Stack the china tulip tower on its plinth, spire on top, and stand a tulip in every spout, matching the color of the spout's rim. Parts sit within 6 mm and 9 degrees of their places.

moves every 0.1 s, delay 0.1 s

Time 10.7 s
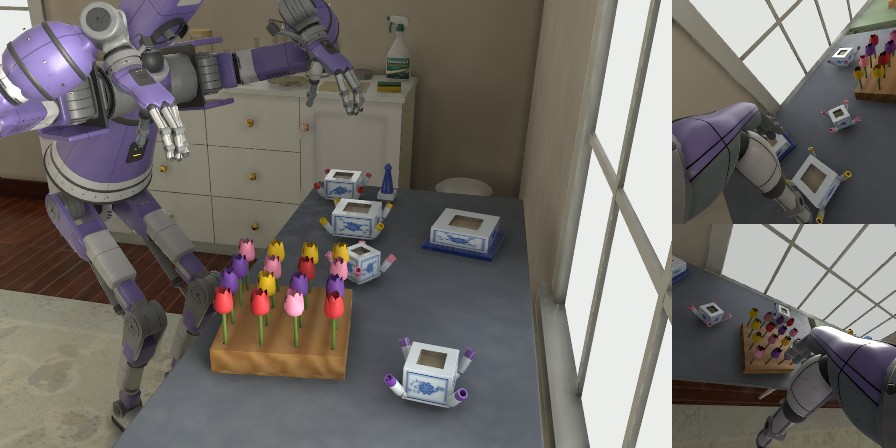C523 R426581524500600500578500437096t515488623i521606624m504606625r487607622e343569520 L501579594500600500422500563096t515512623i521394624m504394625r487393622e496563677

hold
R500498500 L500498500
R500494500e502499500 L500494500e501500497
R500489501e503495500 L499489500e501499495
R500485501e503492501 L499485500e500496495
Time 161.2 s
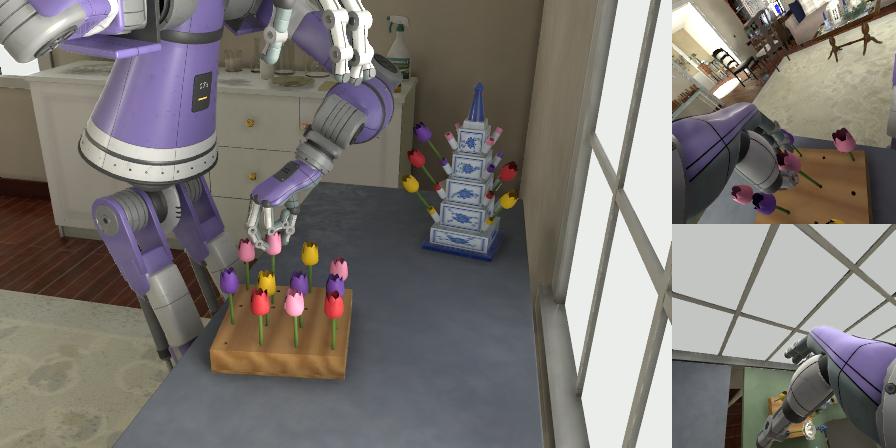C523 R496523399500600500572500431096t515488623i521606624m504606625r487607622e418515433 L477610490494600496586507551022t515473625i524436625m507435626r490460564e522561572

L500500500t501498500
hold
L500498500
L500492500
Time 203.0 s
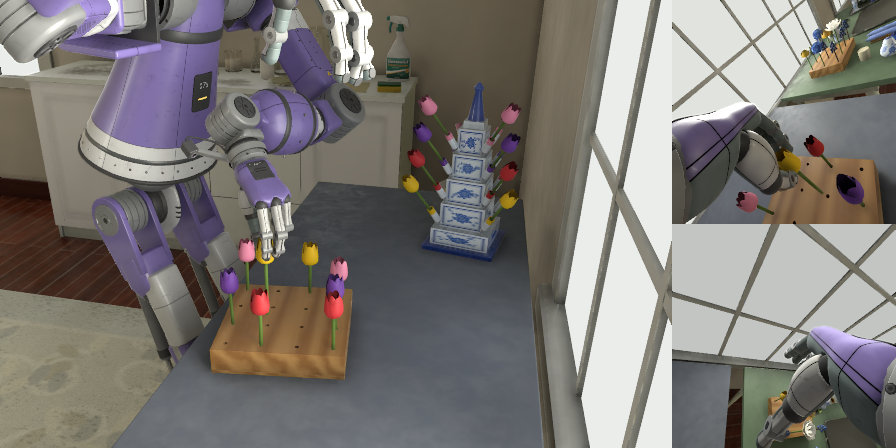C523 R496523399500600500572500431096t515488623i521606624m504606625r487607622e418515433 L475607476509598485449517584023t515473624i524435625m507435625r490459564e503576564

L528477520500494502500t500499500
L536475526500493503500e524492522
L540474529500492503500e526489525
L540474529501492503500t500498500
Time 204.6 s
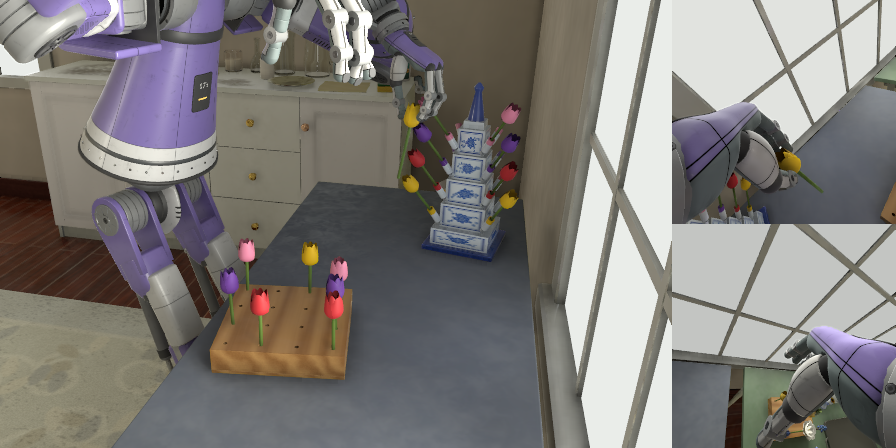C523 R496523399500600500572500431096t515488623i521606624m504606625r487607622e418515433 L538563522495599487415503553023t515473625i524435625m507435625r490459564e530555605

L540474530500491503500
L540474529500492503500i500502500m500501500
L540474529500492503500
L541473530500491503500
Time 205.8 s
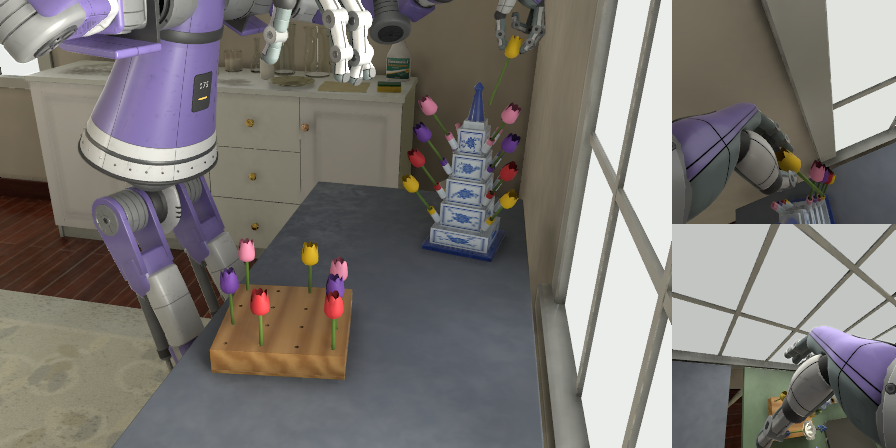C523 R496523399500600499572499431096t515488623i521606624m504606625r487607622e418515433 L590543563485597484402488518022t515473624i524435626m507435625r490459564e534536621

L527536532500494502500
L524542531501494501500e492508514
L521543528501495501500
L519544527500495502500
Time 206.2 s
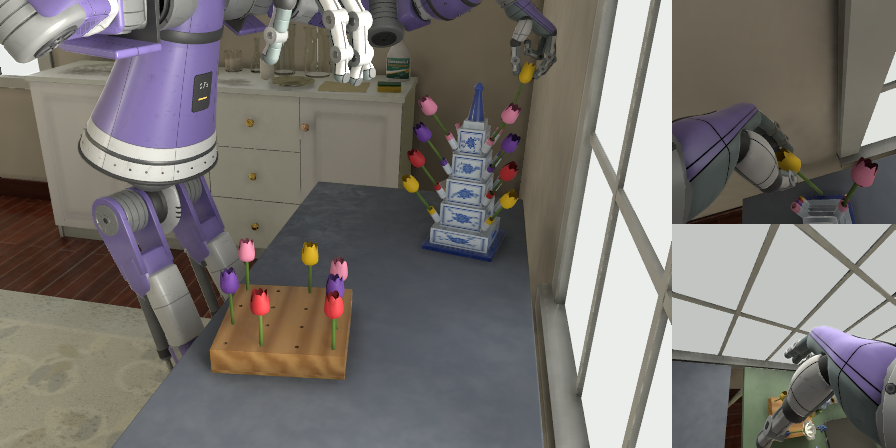C523 R496523399500600500572500431096t515488623i521606624m504606625r487607622e418515433 L602558576483597483402485509022t515472624i524435626m507435625r490459564e531538627

L519545527500495502500
L519544526500495501500
L519545526501495501500
L516546524501495501500
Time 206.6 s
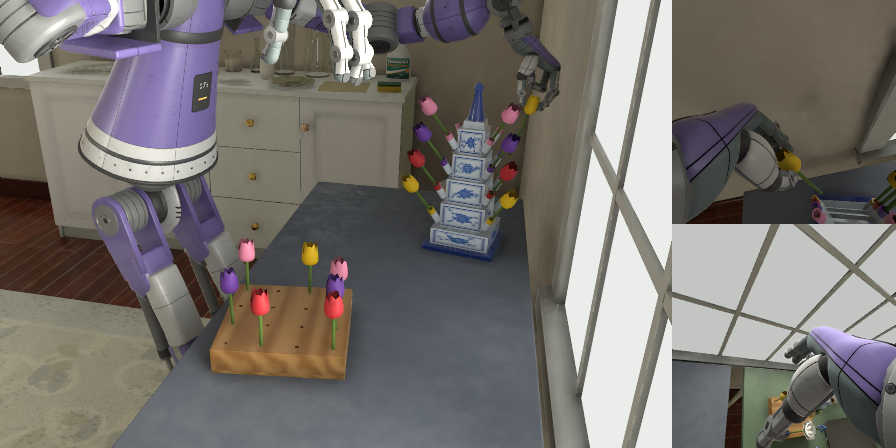C523 R496523399500600499572499431096t515488623i521606624m504606625r487607622e418515433 L610578587481597482402481502022t515472624i524435626m507435625r490459564e529543628

L512544520500496501500
L505538511
L498532503501499500500
L494522498
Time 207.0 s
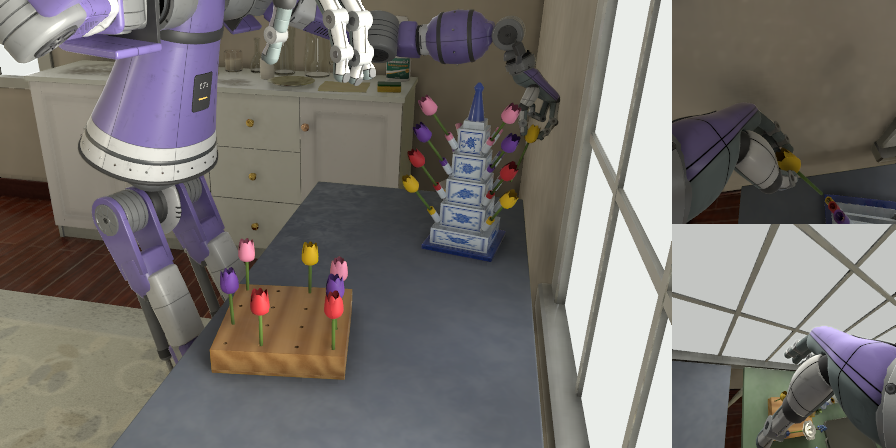C523 R496523399500600499572500431096t515488623i521606624m504606625r487607622e418515433 L614595594480596481402480497022t515472624i524435626m507435625r490459564e528547626

L494514497
L497507498
hold
hold
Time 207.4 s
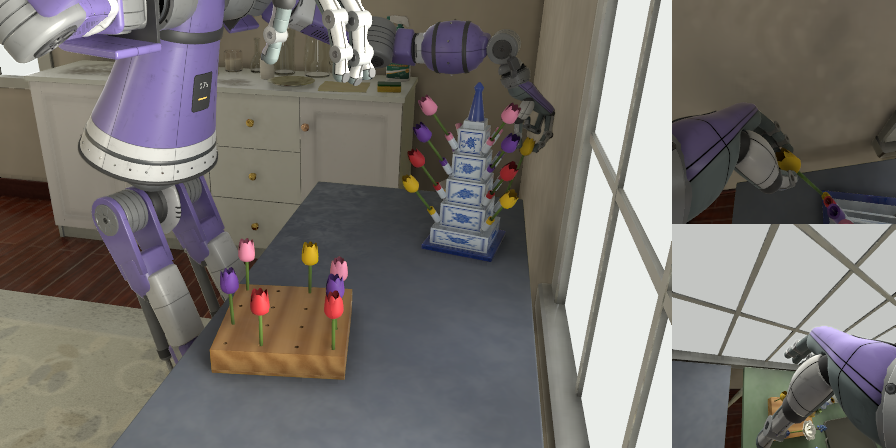C523 R496523399500600499572500431096t515488623i521606624m504606625r487607622e418515433 L612600593481596482402480497022t515472624i524435626m507435625r490459564e526550626

hold
L499501500
L499503499
L499505499
L498506498
L498505499
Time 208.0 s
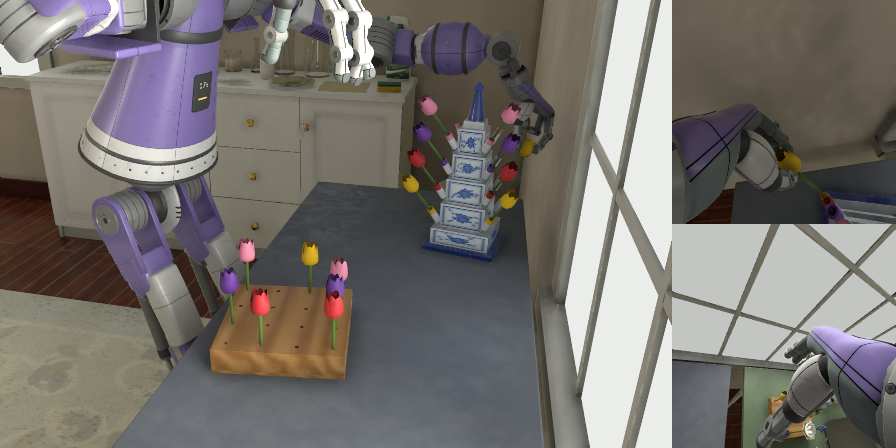C523 R496523399500600499572500431096t515488623i521606624m504606625r487607622e418515433 L612602593481596482402480497022t515472624i524435626m507435625r490459564e526551626

L498503499
L498502499
L498503499
L499504499
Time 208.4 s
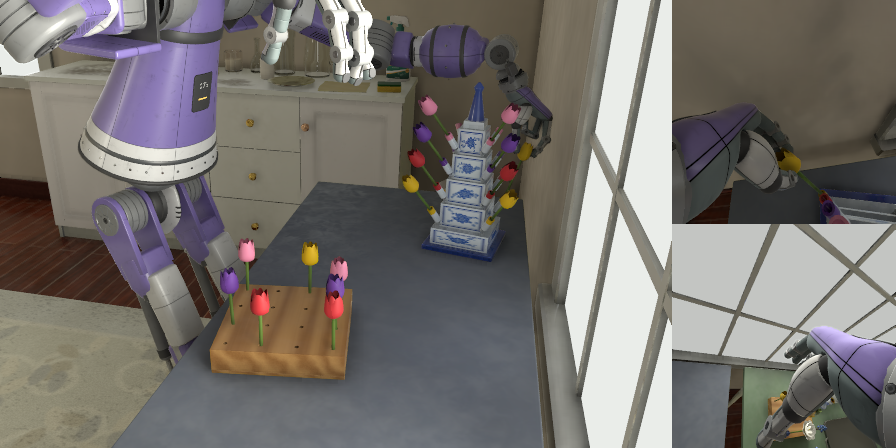C523 R496523399500600499572500431096t515488623i521606624m504606625r487607622e418515433 L611603593481596482402480497022t515472624i524435626m507435625r490459564e525552626

L501504500
L502505500
L503504500
L503504500
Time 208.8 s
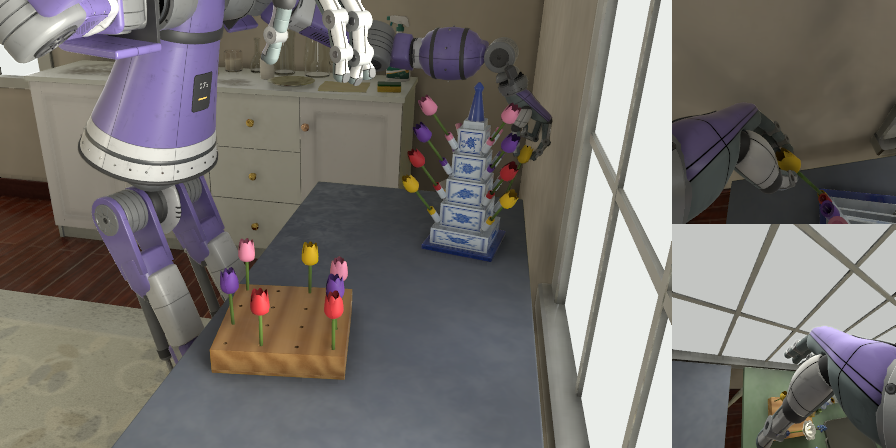C523 R496523399500600499572500431096t515488623i521606624m504606625r487607622e418515433 L611605592481596482402480497022t515472624i524435626m507435625r490459564e525552626

L504504499
L504505499
L504505499
L503505500
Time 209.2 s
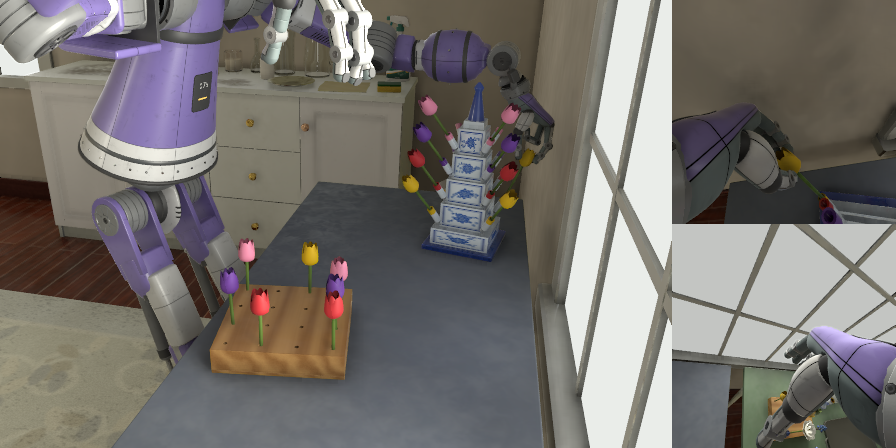C523 R496523399500600499572500431096t515488623i521606624m504606625r487607622e418515433 L613607592481596482402480497022t514472624i524435626m507435625r490459564e526552623

L502505500
L501505500
L500505499
L498505499t501499500
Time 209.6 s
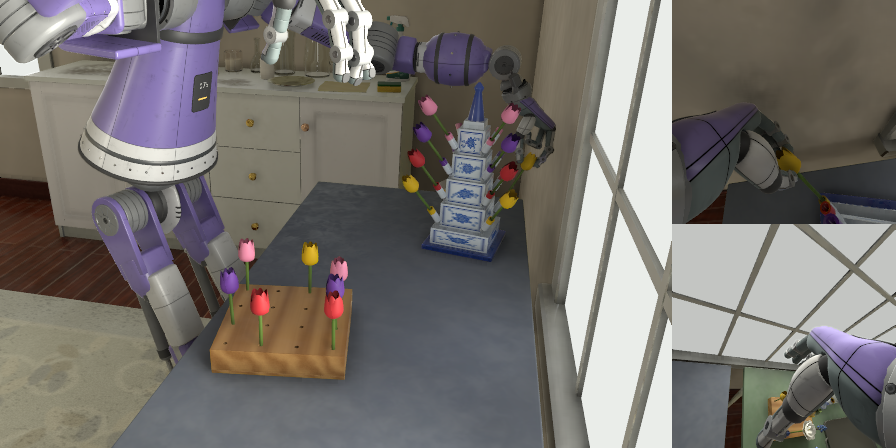C523 R496523399500600499572500431096t515488623i521606624m504606625r487607622e418515433 L613609592481596482402480497022t514472624i524435626m507435626r490459564e527553622

L497505499
L497505499
L497505499
L497504499
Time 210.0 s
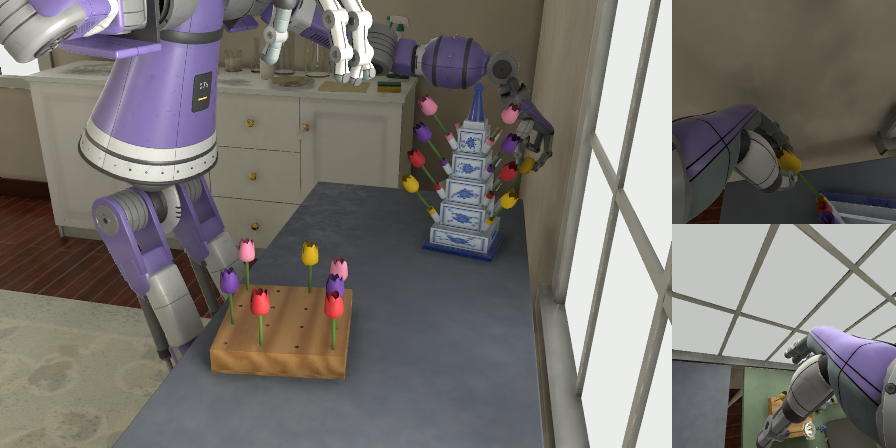C523 R496523399500600499572500431096t515488623i521606624m504606625r487607622e418515433 L612611592481596482402480497022t514472624i524435626m507435626r490459564e526554622

hold
hold
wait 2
Lt499500500i500499500m500499500
Lt500501500
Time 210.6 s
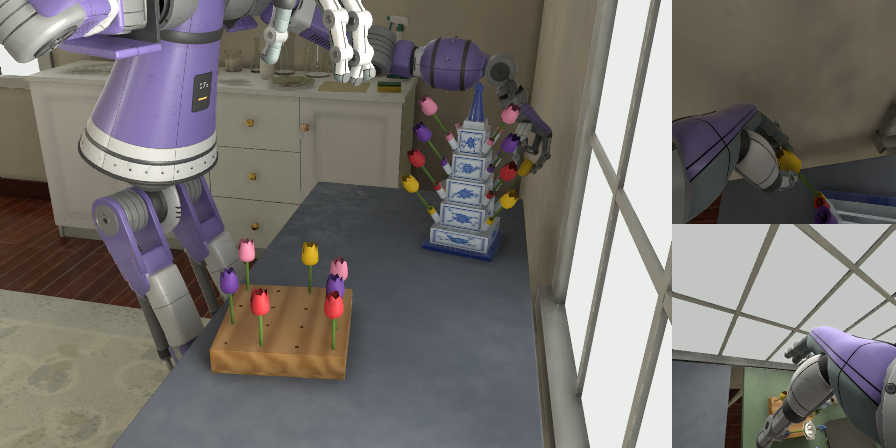C523 R496523399500600499572500431096t515488623i521606624m504606625r487607622e418515433 L612612591481596482402480497022t514472624i524435626m507435626r490459564e526555622

Lt500502500i500498500m500498500
Lt500503500i500498500m500497500
Lt500504500i500497500m500497500
Lt501506500i500493500m500494500r500500501
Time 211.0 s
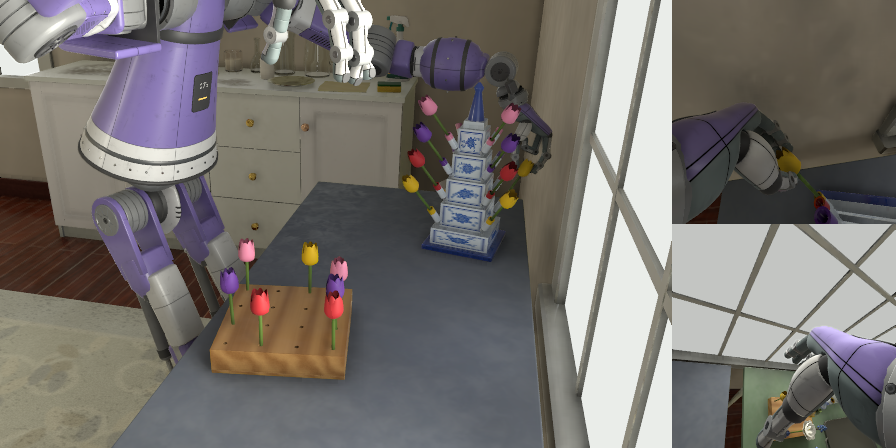C523 R496523399500600499572500431096t515488623i521606624m504606625r487607622e418515433 L612612591481596482402480497027t514474624i524433626m507433626r490459564e526555622

Lt501504500i500495500
Lr500501501
Li500500499
Lr500500501
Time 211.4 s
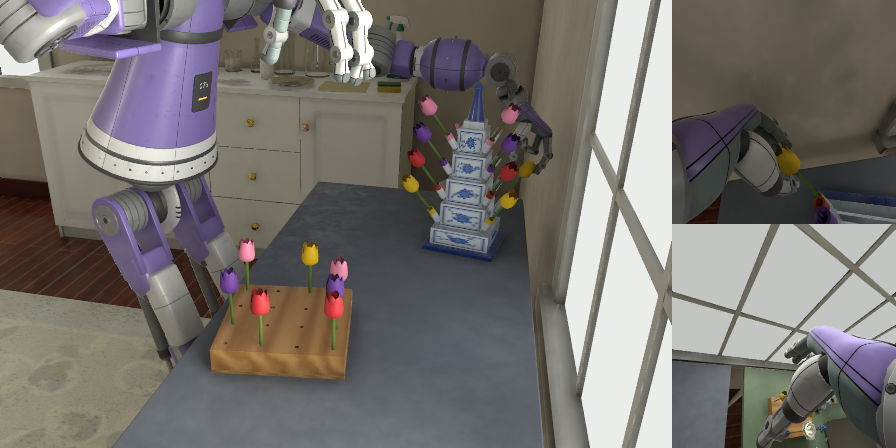C523 R496523399500600499572500431096t515488623i521606624m504606625r487607622e418515433 L612612591481596482402480497036t515479624i524427626m507427626r490460565e526555623

hold
hold
L500501500
L502497500
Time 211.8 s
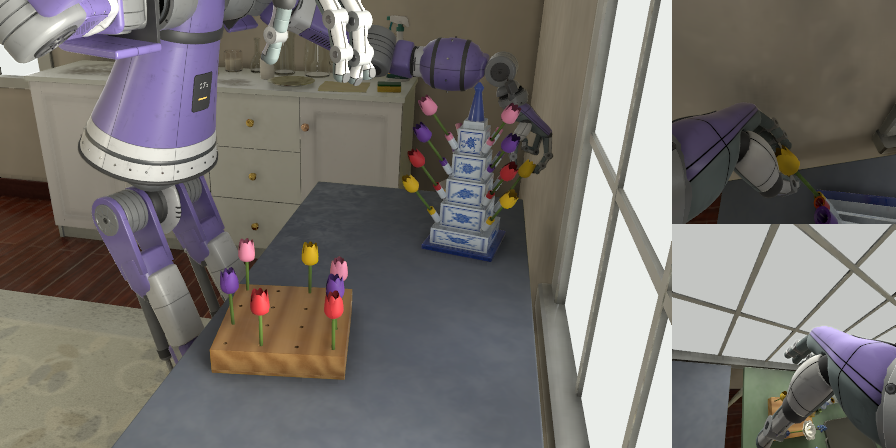C523 R496523399500600499572500431096t515488623i521606624m504606625r487607622e418515433 L612612591481596482402480497036t515479624i524428625m507427626r490459566e526555623

L505489502
L508477504499501500500
L508465506498502499500
L498459504496506497500e497487522
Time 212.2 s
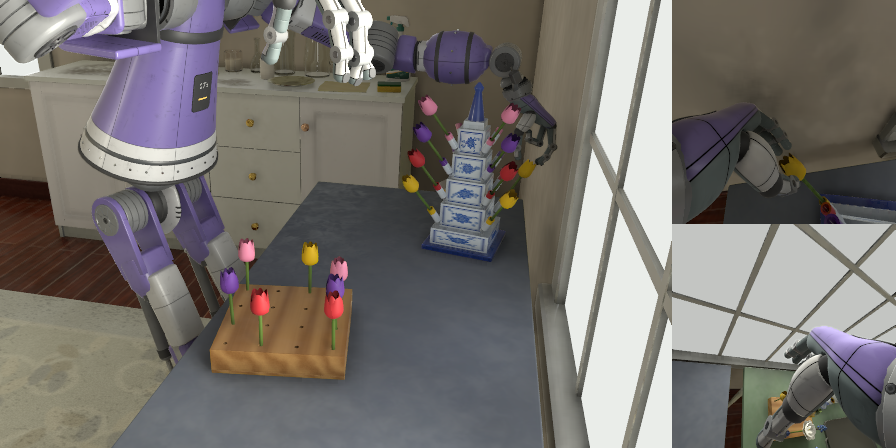C523 R496523399500600499572500431096t515488623i521606624m504606625r487607622e418515433 L614606592481596481402480498036t515479624i524428625m507427626r490459566e527552622

L484458501492510494500e485491539
L472462499490513493500
L468462498490515493500
L469465496490515493500
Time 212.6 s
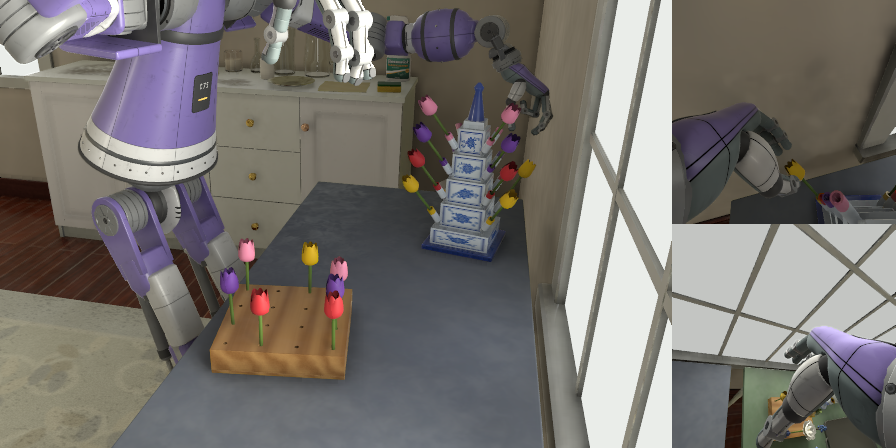C523 R496523399500600500572499431096t515488623i521606624m504606625r487607622e418515433 L607588593486595473402489514036t515479624i524428625m507427626r490459566e522548636

L469465496489515493500
L469465496489515493500
L469465497489515493500
L470466497489515493500
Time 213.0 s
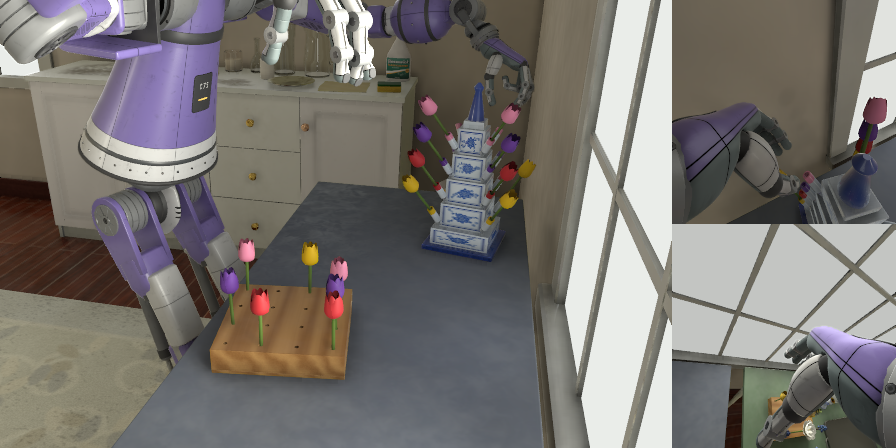C523 R496523399500600500572500431096t515488623i521606624m504606625r487607622e418515433 L594574591489592462407504536036t515479624i524428625m507427626r490459566e512542651

L470466496489515493500
L471467495490515494500e482505510
L470467496490515493500
L469469496490515493500
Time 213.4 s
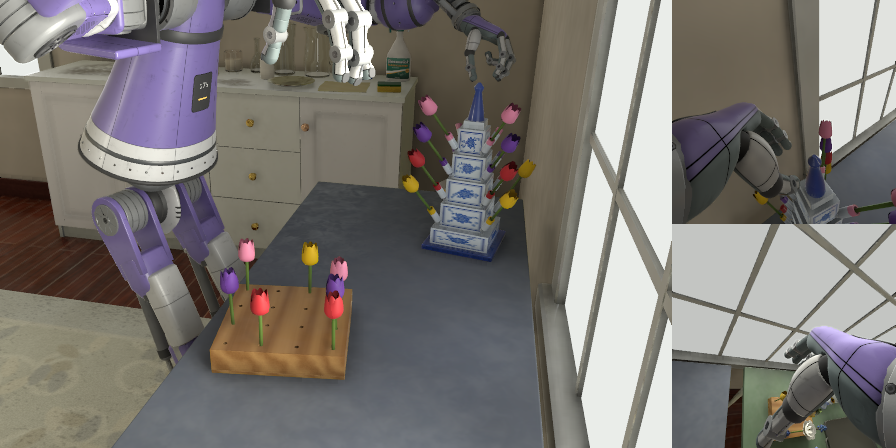C523 R496523399500600500572499431096t515488623i521606624m504606625r487607622e418515433 L582559589489587452417519553036t515479624i524428625m507427626r490459566e504538659

L467473493491516493500
L467476489492516493500
L467482486493516493500
L466488482494517493500
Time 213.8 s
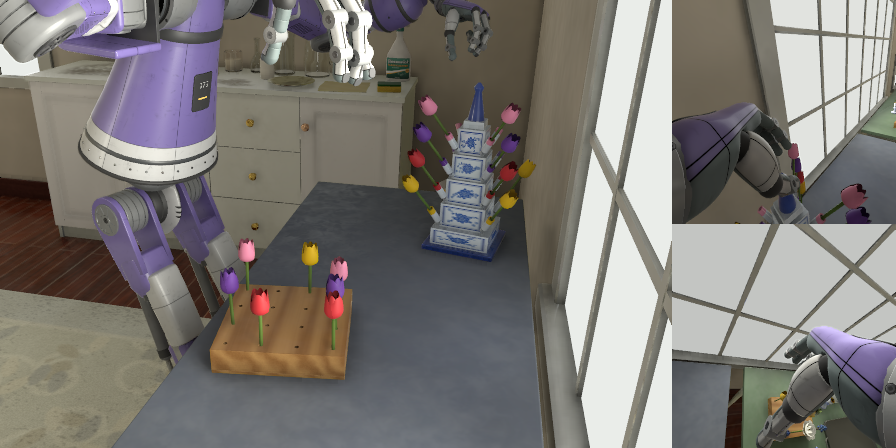C523 R496523399500600500572500431096t515488623i521606624m504606625r487607622e418515433 L568548585487582444434535566036t515479624i524428625m507427626r490459566e499547658

L465494477496518493500
L465503473498517494500
L465511468500517493500e500508496
L467519465502517493500
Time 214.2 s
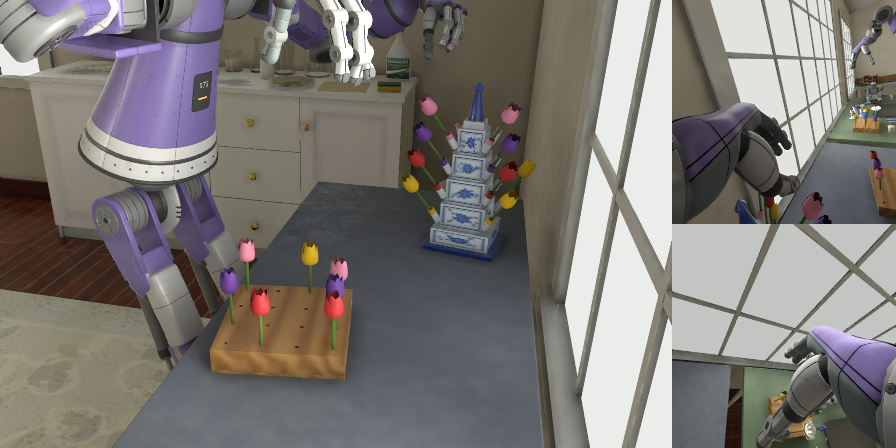C523 R496523399500600499572500431096t515488623i521606624m504606625r487607622e418515433 L552547575481581444457544579036t515479624i524428625m507427626r490459566e498553656

L470524465503516493500
L471527464504515493500
L471530463505514493500
L472530463506514493500
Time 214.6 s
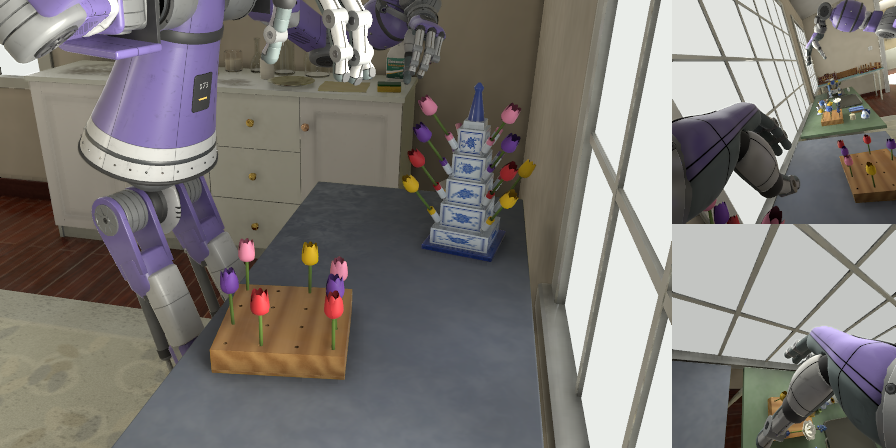C523 R496523399500600499572499431096t515488623i521606624m504606625r487607622e418515433 L539557560478586454481543588036t515479624i524428625m507427626r490459566e500555653

L472530464505514493500
L473530464505514493500
L471531462505514493500
L472530463506514493500
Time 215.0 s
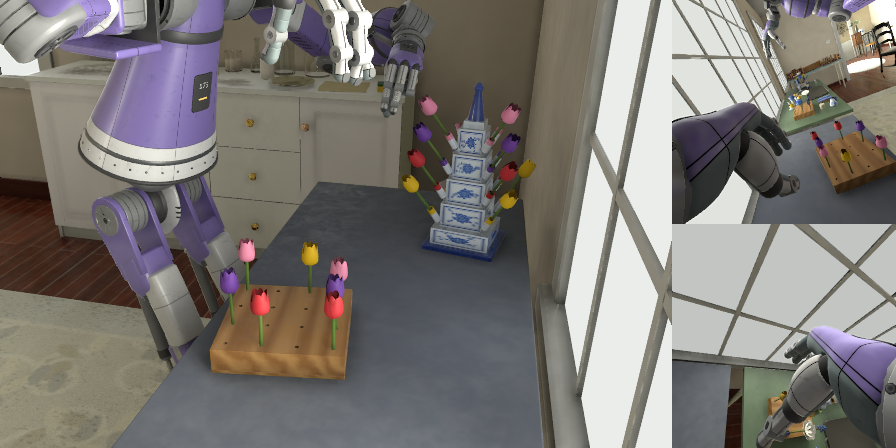C523 R496523399500600499572500431096t515488623i521606624m504606625r487607622e418515433 L527571545479591465505536593036t515479624i524428625m507427626r490459566e506559646

L471530463506515493500
L472529464505514493500
L472530464505514493500
L470531463505514493500
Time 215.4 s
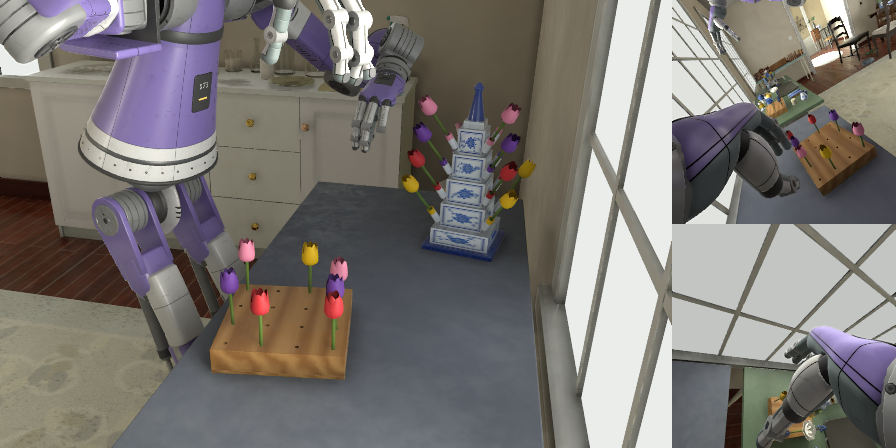C523 R496523399500600499572500431096t515488623i521606624m504606625r487607622e418515433 L514584530483596477528527592036t515479624i524428625m507427626r490459566e511567631

L470530462505514493500
L471530463505514493500
L471531463505514493500
L474530467504512494500
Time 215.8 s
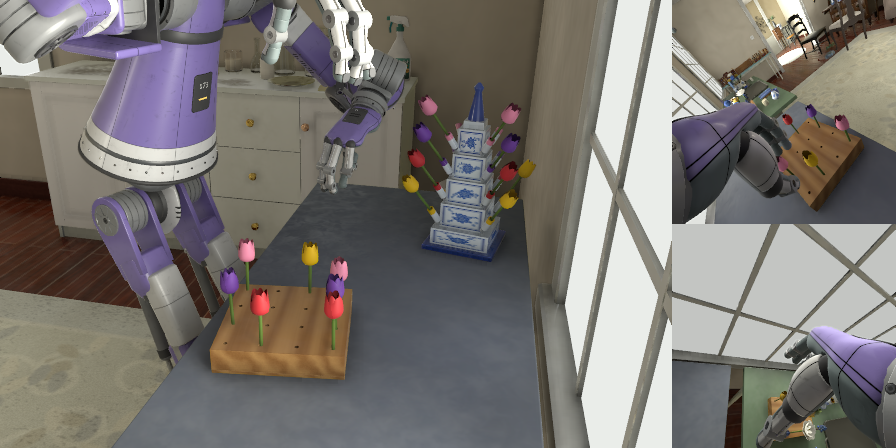C523 R496523399500600499572500431096t515488623i521606624m504606625r487607622e418515433 L502597514489599488549516586036t515479624i524428625m507427626r490459566e513575611

L476529470504511495500
L482526478503508496500
L489521488501504497500
L495515495500502499500
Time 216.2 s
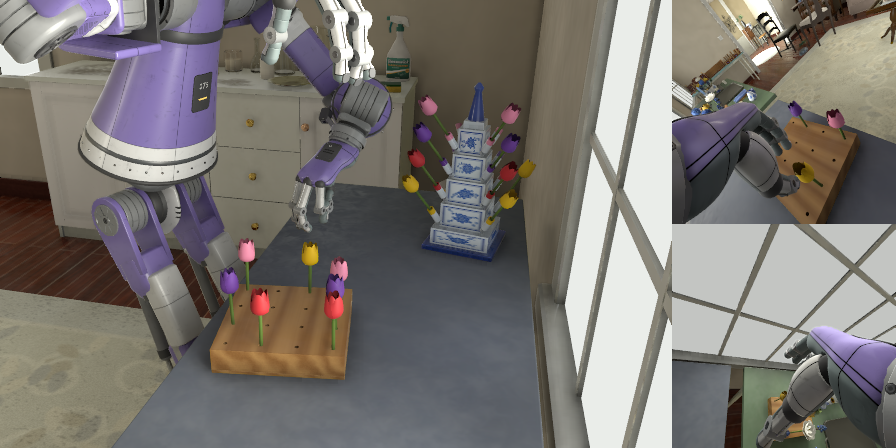C523 R496523399500600499572500431096t515488623i521606624m504606625r487607622e418515433 L493609503495600495562507578036t515479624i524428625m507427626r490459566e511579595

hold
hold
hold
L500506500
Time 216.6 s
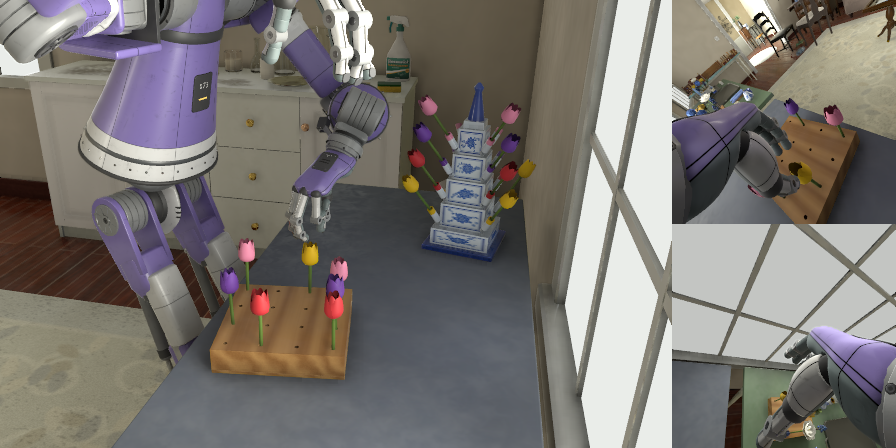C523 R496523399500600499572500431096t515488623i521606624m504606625r487607622e418515433 L492612503495600495563507577036t515479624i524428625m507427626r490459566e510580594

L500512500
L500518500
L500520500500499499500
L500518500
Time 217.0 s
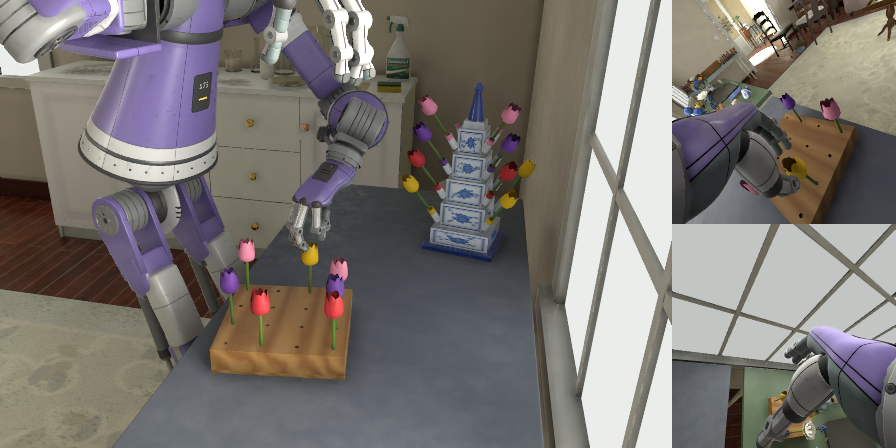C523 R496523399500600500572500431096t515488623i521606624m504606625r487607622e418515433 L492617503495600495563507578036t515479624i524428625m507427626r490459566e509581594

L500514500
L500507500
hold
hold
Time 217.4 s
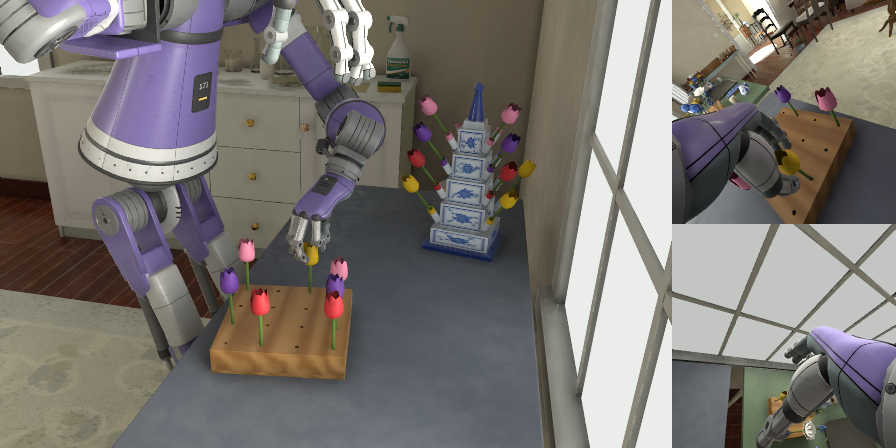C523 R496523399500600499572500431096t515488623i521606624m504606625r487607622e418515433 L492622503496600495562507578036t515479624i524428625m507427626r490459566e507582595

Lt500494500i500505500m500506500
Lt500490500i500510500
Lt500495500m500506500
Lt500496500i500505500m500506500
Lt500499500i499500500m500501500
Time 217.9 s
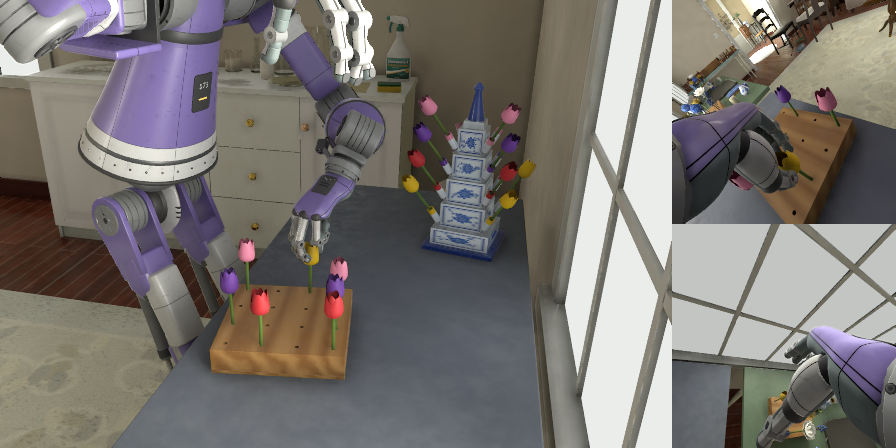C523 R496523399500600499572500431096t515488623i521606624m504606625r487607622e418515433 L492622503496600495562507578023t515473625i524435625m507434626r490459566e507582595

Li499499500m500500499r500500499
Lr500500498
Lt501497499i500501499m500502499
Li500502500
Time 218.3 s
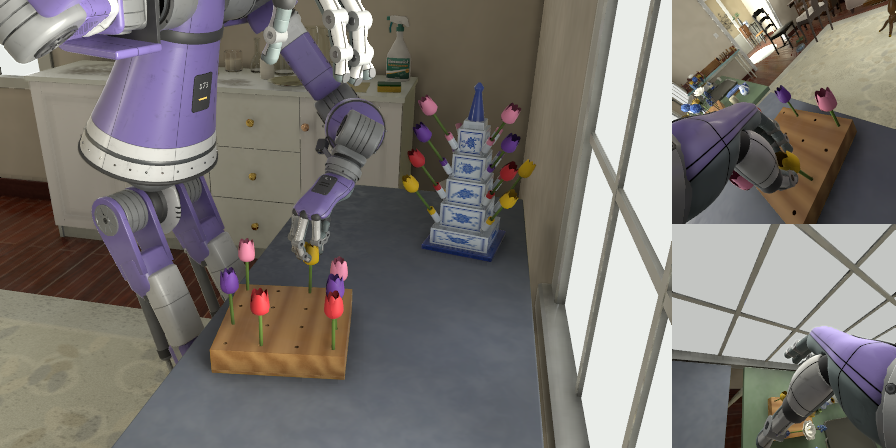C523 R496523399500600499572500431096t515488623i521606624m504606625r487607622e418515433 L492622503496600495562507578023t515472625i523434626m507434625r490459565e507582595

hold
L500497500t500498500
L500490500t499498500
L500482500
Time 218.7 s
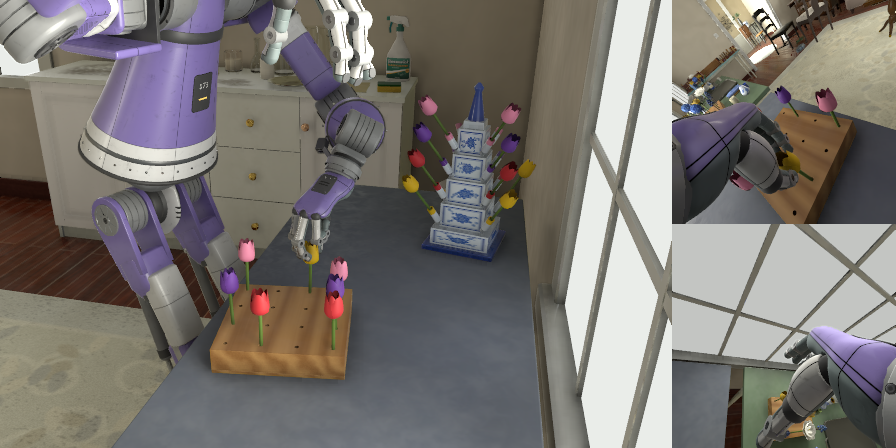C523 R496523399500600500572500431096t515488623i521606624m504606625r487607622e418515433 L492621503496600495562507578022t515472625i524435626m507435625r490459564e507582595

L500475500
L500475499
L500479500
L500487500
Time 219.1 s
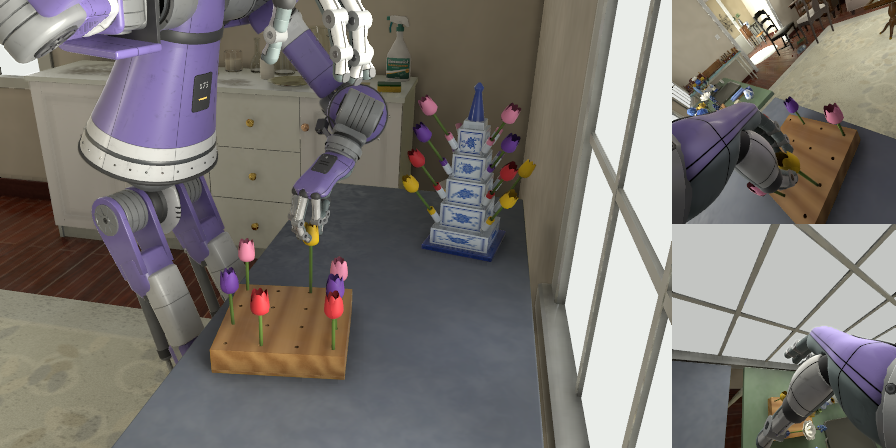C523 R496523399500600499572500431096t515488623i521606624m504606625r487607622e418515433 L492611502496600495562507578022t515472625i524435626m507435625r490459564e510580594

L500495500
hold
hold
L501493504499499501500
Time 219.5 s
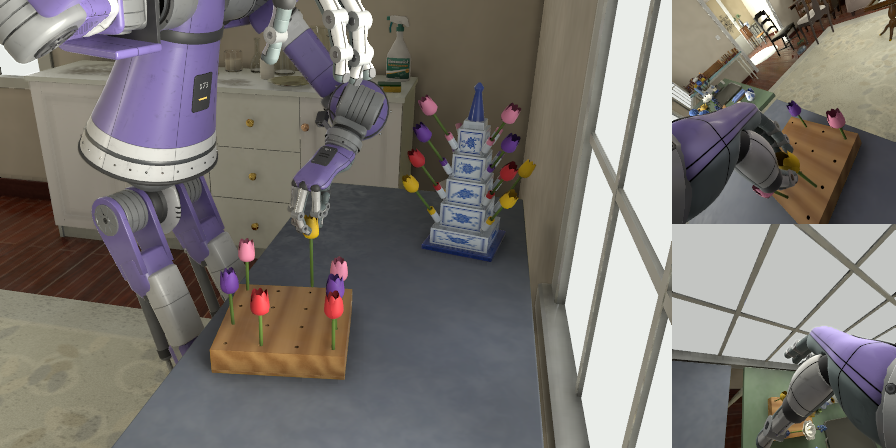C523 R496523399500600500572500431096t515488623i521606624m504606625r487607622e418515433 L492609503496600495562507578022t515472625i524436626m507435625r490459564e511579594

L504487510499498501500
L510489524497494501500
L515495537495491501500
L518499547494488502500
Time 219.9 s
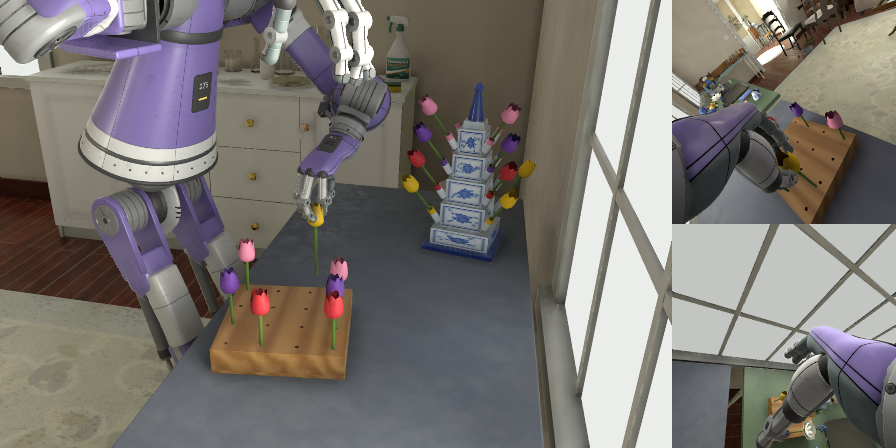C523 R496523399500600500572500431096t515488623i521606624m504606625r487607622e418515433 L495605509495599491557510581022t515472625i524436626m507435625r490459564e511578600

L520499551494487502500e484490568
L520499552494487502500
L521499552494487502500
L521499551493487503500
